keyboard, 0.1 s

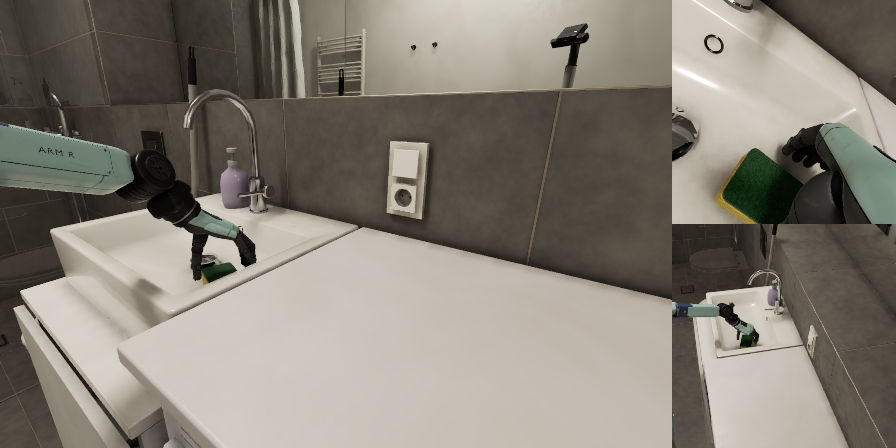R -239 308 634, 0 100 0, 80 0 60, 86, tips 15 -4 125, 21 97 125, 4 97 125, -13 98 122, -28 98 106. Camera 1171, 0 32 95, 100 0 0

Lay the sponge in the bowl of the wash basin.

> a3 r21 s6
